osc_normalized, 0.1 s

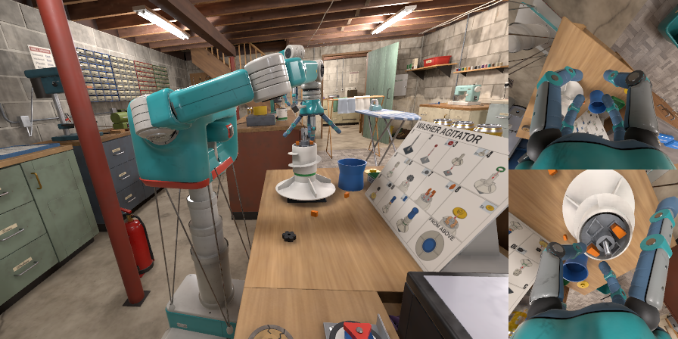R 453 31 229, 0 1 -100, -14 99 1, 30, tips 0 -22 123, 93 0 111, 0 22 123, -95 0 110. L 379 334 335, 0 1 -100, 5 100 1, 44, tips 0 29 123, 29 0 123, 0 -29 123, -29 0 123. Base. Camera 455 -812 380, -24 92 -30, 97 23 -8

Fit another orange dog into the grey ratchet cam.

[0.002, -0.029, 0.047, 0.004, -0.006, 0.025, 0.52, 0.000, 0.000, 0.000, 0.000, 0.000, 0.000, 0.000, 0.000, 0.000, 0.000, 0.000, 0.000, 0.000, 0.000, 0.000, 0.000, 0.000, 0.000, 0.30, 0.000, 0.000, 0.000, 0.000, 0.000, 0.000, 0.000, 0.000, 0.000, 0.000, 0.000, 0.000, 0.000, 0.000, 0.000]
